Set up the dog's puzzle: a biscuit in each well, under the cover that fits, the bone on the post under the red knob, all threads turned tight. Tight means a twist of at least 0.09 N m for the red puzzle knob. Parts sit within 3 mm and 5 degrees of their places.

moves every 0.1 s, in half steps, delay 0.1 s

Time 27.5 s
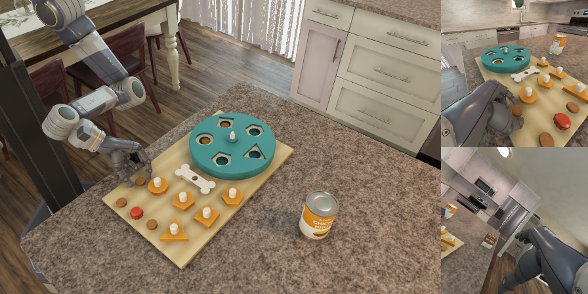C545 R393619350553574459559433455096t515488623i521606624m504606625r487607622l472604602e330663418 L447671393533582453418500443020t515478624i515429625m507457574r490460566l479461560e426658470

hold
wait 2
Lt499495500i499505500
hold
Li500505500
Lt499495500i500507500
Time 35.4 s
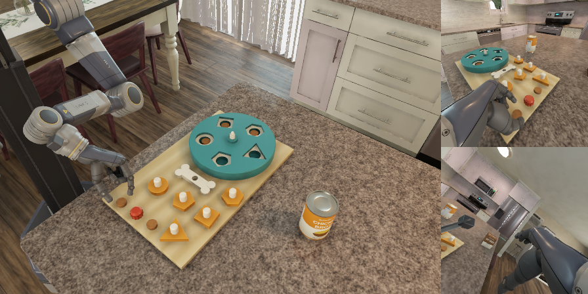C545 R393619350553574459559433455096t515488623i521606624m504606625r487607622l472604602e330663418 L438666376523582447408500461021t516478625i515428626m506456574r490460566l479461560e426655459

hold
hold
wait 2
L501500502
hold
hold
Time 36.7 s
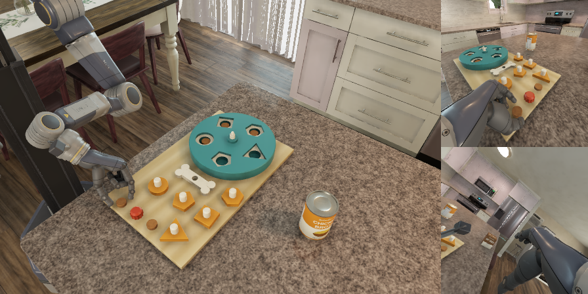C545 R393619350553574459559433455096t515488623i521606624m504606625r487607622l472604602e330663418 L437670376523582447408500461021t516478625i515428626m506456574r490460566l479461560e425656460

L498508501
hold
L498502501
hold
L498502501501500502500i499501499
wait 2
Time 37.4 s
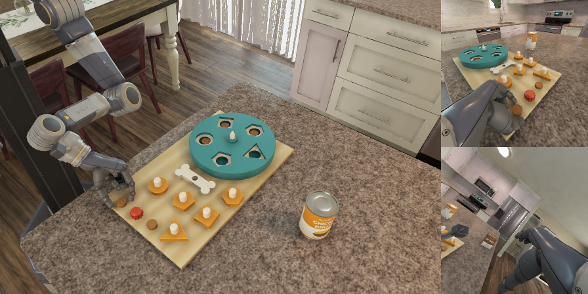C545 R393619350553574459559433455096t515488623i521606624m504606625r487607622l472604602e330663418 L437671376523582447408500461021t516478625i515428626m506456574r490460566l479461560e424657461

Lt499495500i499504500
Li500504500
Lt500499500
Li500505500
Li500505500
hold
L498498501500502500500i500506500
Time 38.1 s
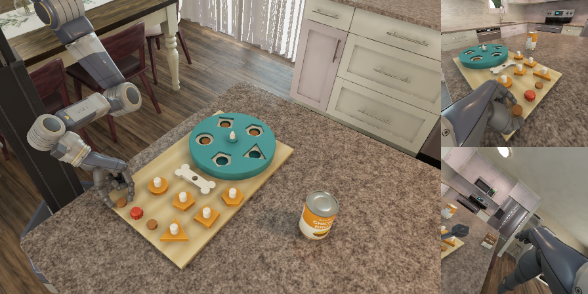C545 R393619350553574459559433455096t515488623i521606624m504606625r487607622l472604602e330663418 L438671376523582447408500461019t516478625i515432626m506456574r490460566l479461560e424657461

L498492501i500506500
L501478502i500506500
L505466503t499500500i500506500
L520456512i500506500
L540450521i501506500e526488507
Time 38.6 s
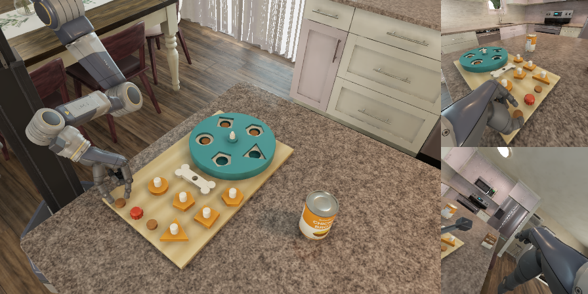C545 R393619350553574459559433455096t515488623i521606624m504606625r487607622l472604602e330663418 L439666377522582447408500462014t515477625i516440626m506456574r490460566l479461560e425656460

L565456533i501506500e528492526
L582468542i501506500e521498542
L589480547t501493499i501505498e513502551
L589490547t500494500e506504552
L590496545t500493500e502504550
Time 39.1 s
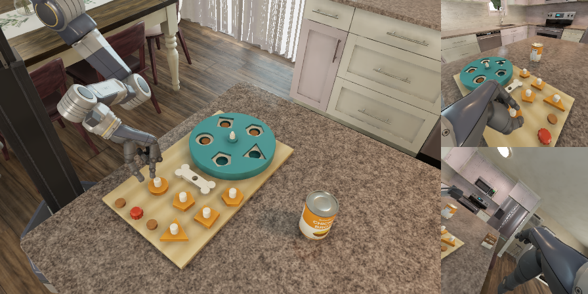C545 R393619350553574459559433455096t515488623i521606624m504606625r487607622l472604602e330663418 L459657387522582447408500462006t515474624i517451625m506456574r490460566l479461560e431655469

L590500545t499495500i499497501e499502547
L589504547t500494500e500500541
L589504547t500494500e502498537
L589504547t500494500e505494532
L586508544t500494500e507492528
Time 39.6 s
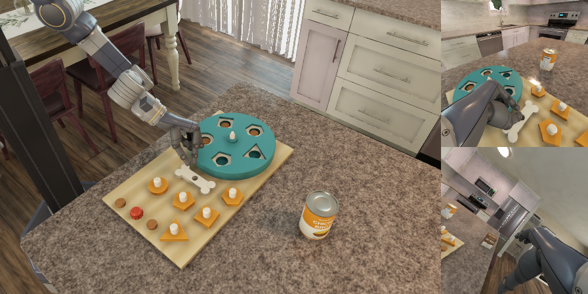C545 R393619350553574459559433455096t515488623i521606624m504606625r487607622l472604602e330663418 L485658399522582447408500462000t515465625i517450625m506456574r490460566l479461560e431655481

L573508536t500494500e508492522
L554510529t500494500e507494515
L533512519t500496499i500503499
L516512510499498498500t501495498i501506498m500500498r500500498l500500499
L504510505i501506498m500500497r500500497l500500498
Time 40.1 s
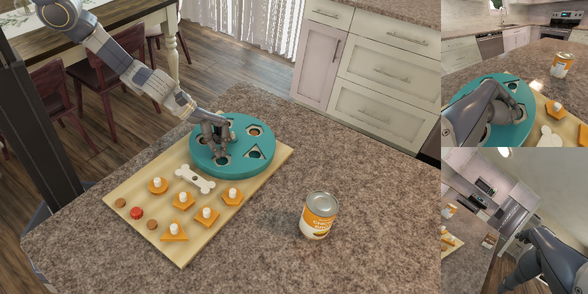C545 R393619350553574459559433455096t515488623i521606624m504606625r487607622l472604602e330663418 L502661407522582447408500462000t515460625i517448626m506456574r490460566l479461560e432654487

L498508501m500500497l500500497
L497504500m500500497r500500497
Lm500500497r500499498l500499498
Lr500499498l500499498
Li501504499
hold
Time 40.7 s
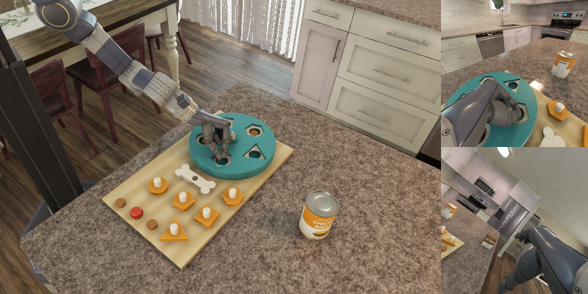C545 R393619350553574459559433455096t515488623i521606624m504606625r487607622l472604602e330663418 L502663407523582447408500461000t515461624i517449626m506456569r490459561l479460555e431655487

hold
L497498500t500496498
L494498499
hold
L497498500i500503499
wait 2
L490492498t500498499i500501499
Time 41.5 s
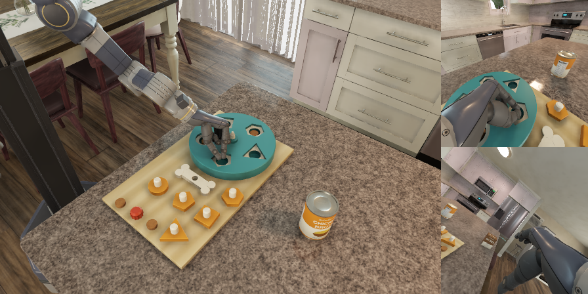C545 R393619350553574459559433455096t515488623i521606624m504606625r487607622l472604602e330663418 L502663407523582447408500461000t515461624i517450625m506456569r490459561l479460555e431655487

L479488493t500506500i499491501m500500502r500500502l500500502
L462486484t500515500i498480501m500500505r500502503
L443484474t500516500i498477501m500500505r500502503l500500503e502500486
L424486463i499483499r500501503
L412488458
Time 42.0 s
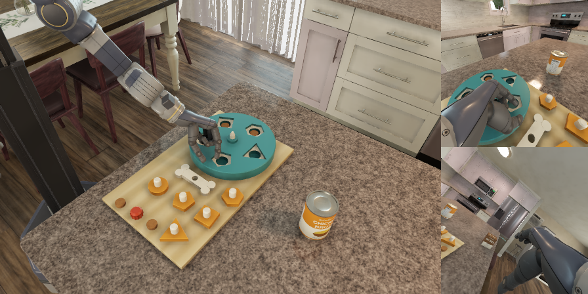C545 R393619350553574459559433455096t515488623i521606624m504606625r487607622l472604602e330663418 L492660403523582447408500461016t515475624i515432626m506456573r491461564l478460558e431655485

L405490456i500498499r499499502l500501502e498502466
L404490454e506498462
L405492456t501500500l500501501e505498455
L405496456e504496451
L405498456t500499500e502494445
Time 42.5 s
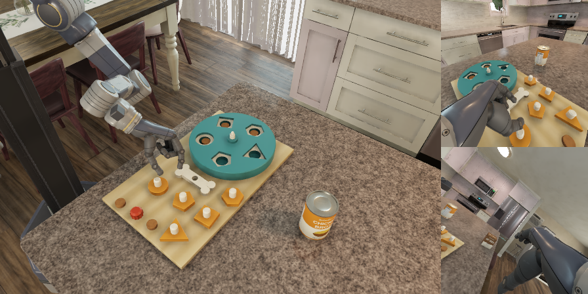C545 R393619350553574459559433455096t515488623i521606624m504606625r487607622l472604602e330663418 L466658390523582447408500461022t515479624i515428625m506456574r490460566l478461560e430656475

L405502456e498492443
L408510456e492492442
L415518461e487494446
L432526470
L454532478
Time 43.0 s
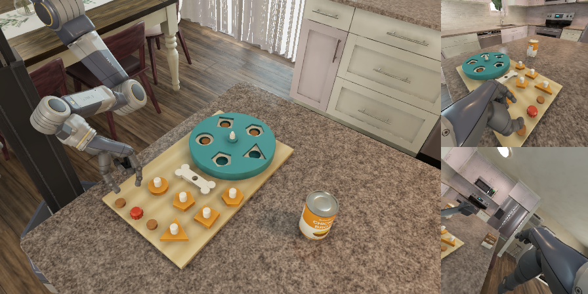C545 R393619350553574459559433455096t515488623i521606624m504606625r487607622l472604602e330663418 L441661378523582447408501461021t515478624i515428625m506456574r490460566l478461560e429654460

L476530489
L490520498
L496510501
hold
hold
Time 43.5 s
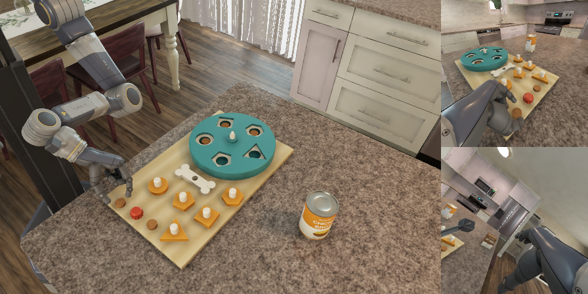C545 R393619350553574459559433455096t515488623i521606624m504606625r487607622l472604602e330663418 L437666375523582447408500461021t515478624i515428625m506456574r490460566l478461560e425656458

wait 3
L500500503
hold
L500498503
hold
hold
L500506500
L500514500501500502500
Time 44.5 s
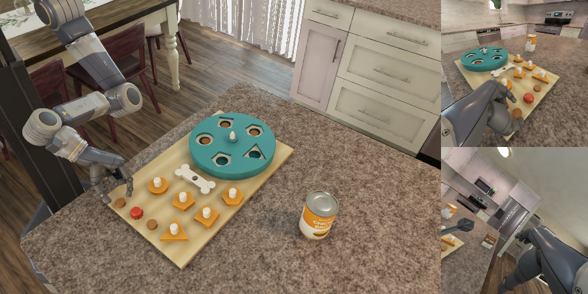C545 R393619350553574459559433455096t515488623i521606624m504606625r487607622l472604602e330663418 L437667376523582447408500461021t515478624i515428625m506456574r490460566l478461560e425656459

L498518501
L498518501
L498514501
L498508501
hold
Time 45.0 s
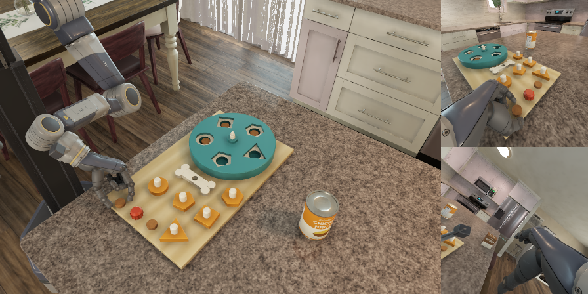C545 R393619350553574459559433455096t515488623i521606624m504606625r487607622l472604602e330663418 L437671375522582447408500461021t515478624i515428625m506456574r490460566l478461560e424657460

L498502501
hold
Li499500501
Lt500497501i499502501
Lt500496500i499503500
Lt500496500i499505500
L498504501t500495500i500506500
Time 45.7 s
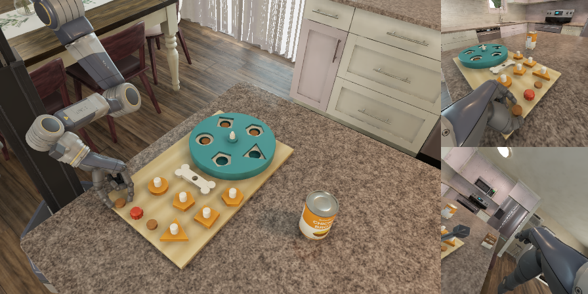C545 R393619350553574459559433455096t515488623i521606624m504606625r487607622l472604602e330663418 L437671376523582447408500461018t515475624i515429626m506456574r490460566l478461560e424657460

Lt500501500
Li500508500
Lt500500499i500508499
L497500500i500510499
L497494500i501510499
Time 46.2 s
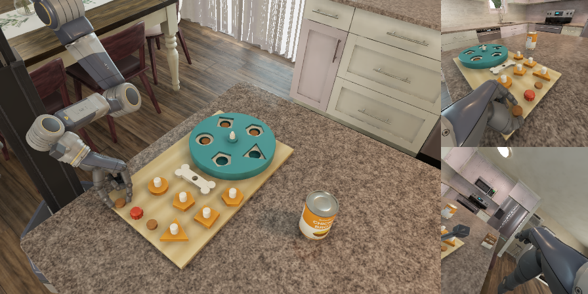C545 R393619350553574459559433455096t515488623i521606624m504606625r487607622l472604602e330663418 L437671376523582447408500461015t515476624i515436626m506456574r490460566l478461560e424657461

L498480501500502500500i500503499
L504466505t501493499i501505498r500500499l501500499e515490493
L521454514t501489498i501507497m500500497r500500497l501500497e522486498
L544450523t501493499i501504499e525488508
L566456534m500500497r500500497e521494526
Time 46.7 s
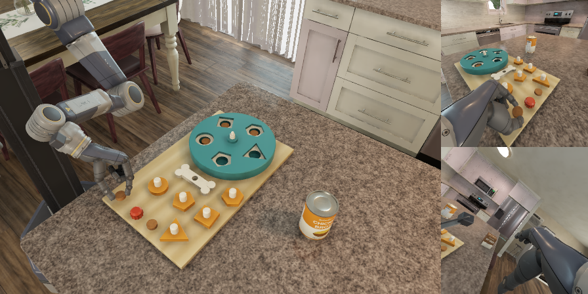C545 R393619350553574459559433455096t515488623i521606624m504606625r487607622l472604602e330663418 L441663377522582447408500462013t515476624i516440626m506456573r490460564l479461558e427655460

L581468540m500500497r500500497l500500498e518500542
L588480545m500500497l500499498e512502550
L592490547e507504553
L592496547m500500498r500499498l500499498e503504552
L589500547e499502547
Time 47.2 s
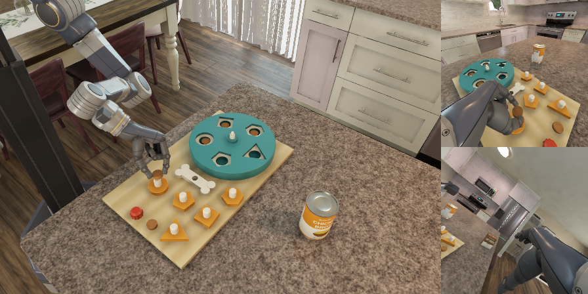C545 R393619350553574459559433455096t515488623i521606624m504606625r487607622l472604602e330663418 L464657389522582447408500462013t515476624i516439626m506456569r490460561l478460555e431655471

L590504545e500500541
L590504545499498498500e502498537
L589506547e505496532
L585506545m500500499r500499500e507492528
L573508536i500506498e509492521
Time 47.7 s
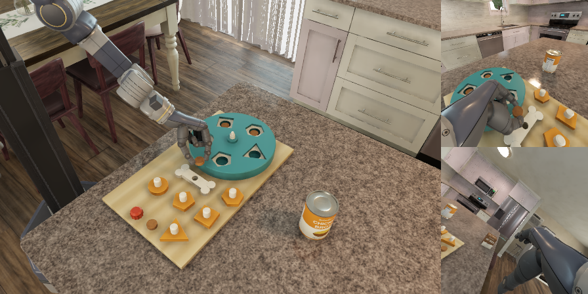C545 R393619350553574459559433455096t515488623i521606624m504606625r487607622l472604602e330663418 L490659401522582447408500461014t515476624i516439626m506456568r490459560l478459554e431655483

L557510529t501492499r500499499
L533512519t500494499i500505498m500500499
L516512510
L505510503i501505499
L500508503
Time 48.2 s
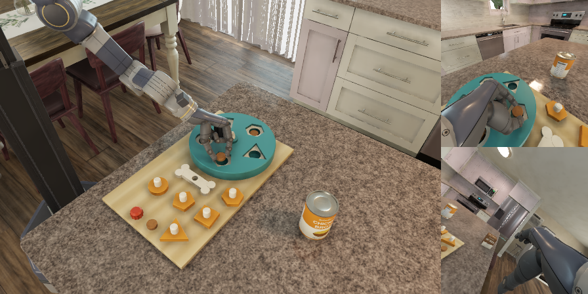C545 R393619350553574459559433455096t515488623i521606624m504606625r487607622l472604602e330663418 L502662407522582447408500461013t515476624i515439625m506456566r490458559l478459554e432654487

Lm500500501
L497500500
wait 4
L496498501
L494498499
hold
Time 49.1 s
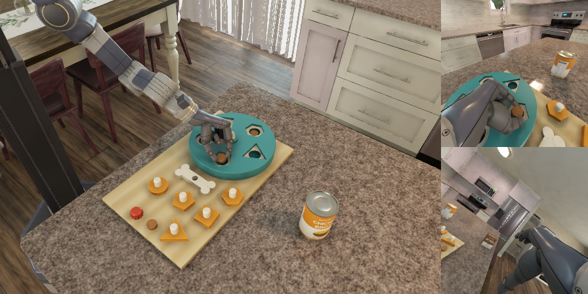C545 R393619350553574459559433455096t515488623i521606624m504606625r487607622l472604602e330663418 L502663407523582447408500461013t515476624i516439626m506456567r490458559l478459554e431655487

hold
hold
L501498502
L504496505501500502500
hold
L498498501
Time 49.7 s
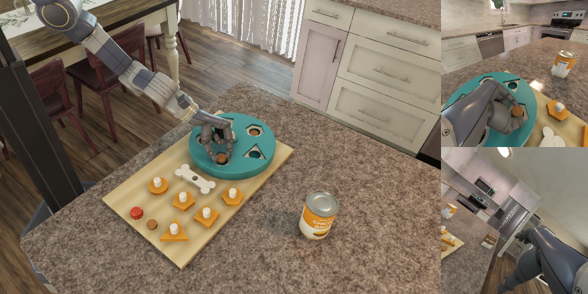C545 R393619350553574459559433455096t515488623i521606624m504606625r487607622l472604602e330663418 L502663407522582447408500461013t515475624i516439626m506456567r490458559l478459554e432654487

hold
hold
Lt501496499i500504499
Lt500499500i500501500
Lt500501500i500499500
L497496500t500502500i500498500
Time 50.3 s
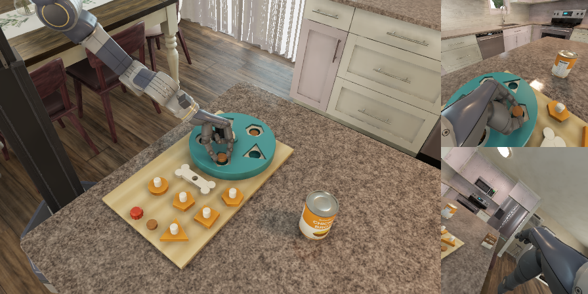C545 R393619350553574459559433455096t515488623i521606624m504606625r487607622l472604602e330663418 L502663407522582448408500461014t515476624i515438626m506456567r490458559l478459554e432654487

L497490500t500503500i500497500
L497484500t500504500i500496500
L489478493i500491500m500500502r500501503l500501502
L479474481500502500500t500499500i499493499r500501505l501502503
L463478460m500500502e518488481
